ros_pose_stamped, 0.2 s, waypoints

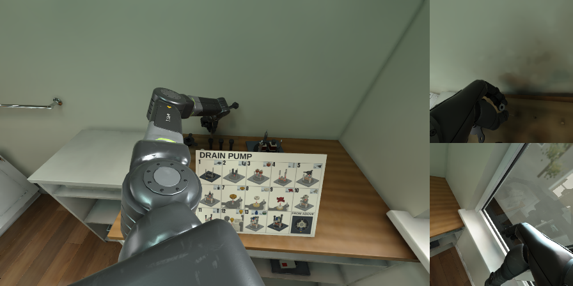R 442 -211 1308, 0 0 -100, 100 0 0, 96, tips 15 -12 123, 21 106 124, 4 106 125, -13 107 122, -28 104 102. L 332 779 919, 0 0 -100, 13 -99 0, 7, tips 16 -35 124, 24 -59 125, 6 -55 125, -10 -40 64, -21 -40 57. Base. Head 65 41. Camera 27 79 1486, 32 69 -65, 91 -42 0
right_pose: {position: {x: 0.4420, y: -0.2106, z: 1.3082}, orientation: {x: 0.707, y: 0.707, z: -0.001, w: 0.000}}
right_gripper: {position: 0.0960}
right_thumb: {thumb_x: 0.0150, thumb_y: -0.0120, thumb_z: 0.1231}
right_index: {index_x: 0.0211, index_y: 0.1056, index_z: 0.1242}
right_middle: {middle_x: 0.0039, middle_y: 0.1063, middle_z: 0.1253}
right_ring: {ring_x: -0.0125, ring_y: 0.1067, ring_z: 0.1216}
right_little: {little_x: -0.0281, little_y: 0.1044, little_z: 0.1022}
left_pose: {position: {x: 0.3319, y: 0.7786, z: 0.9195}, orientation: {x: 0.998, y: 0.064, z: 0.001, w: 0.000}}
left_gripper: {position: 0.0068}
left_thumb: {thumb_x: 0.0159, thumb_y: -0.0354, thumb_z: 0.1237}
left_index: {index_x: 0.0235, index_y: -0.0593, index_z: 0.1251}
left_middle: {middle_x: 0.0063, middle_y: -0.0551, middle_z: 0.1252}
left_ring: {ring_x: -0.0097, ring_y: -0.0400, ring_z: 0.0641}
left_little: {little_x: -0.0212, little_y: -0.0396, little_z: 0.0575}
base: {forward: 0.0000, left: 0.0000, turn_left: 0.000}
head: {pan: 1.136, tilt: 0.712}

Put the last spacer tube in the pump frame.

right_pose: {position: {x: 0.4421, y: -0.2105, z: 1.3082}, orientation: {x: 0.707, y: 0.707, z: 0.000, w: 0.001}}
left_pose: {position: {x: 0.3319, y: 0.7784, z: 0.9197}, orientation: {x: 0.998, y: 0.064, z: 0.001, w: 0.000}}
left_gripper: {position: 0.0000}
left_thumb: {thumb_x: 0.0171, thumb_y: -0.0540, thumb_z: 0.1172}
left_index: {index_x: 0.0225, index_y: -0.0504, index_z: 0.1221}
left_middle: {middle_x: 0.0056, middle_y: -0.0462, middle_z: 0.1209}
left_ring: {ring_x: -0.0098, ring_y: -0.0400, ring_z: 0.0612}
left_little: {little_x: -0.0210, little_y: -0.0396, little_z: 0.0560}
base: {forward: 0.0000, left: 0.0001, turn_left: 0.000}
